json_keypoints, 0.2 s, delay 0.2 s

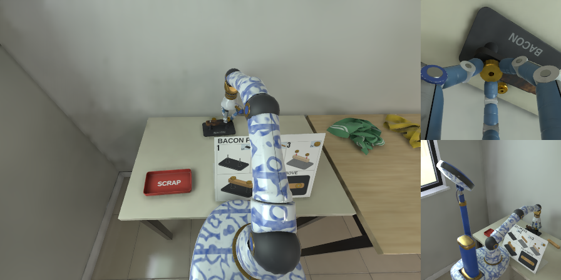R 683 41 944, 0 1 -100, -7 100 1, 22, tips 0 -19 146, 17 10 146, -16 10 146. Base. Head -1 52. Camera 16 150 1596, 62 -1 -79, -1 -100 0
{"arm": {"points": [682.3, 40.1, 1064.3, 684.3, 20.1, 944.1, 681.2, 62.4, 944.5], "thumb": [0.0, -18.9, 145.9], "index": [16.9, 10.5, 145.7], "middle": [-16.3, 9.5, 145.6]}, "base": [0.0, 0.0, 0.000], "head": [-0.014, 0.904]}

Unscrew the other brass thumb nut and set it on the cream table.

{"arm": {"points": [682.8, 40.3, 1065.1, 694.3, 33.5, 945.1, 671.9, 49.3, 945.2], "thumb": [0.0, -7.2, 140.8], "index": [2.9, 1.6, 138.3], "middle": [-0.2, 2.5, 137.4]}, "head": [-0.016, 0.903]}
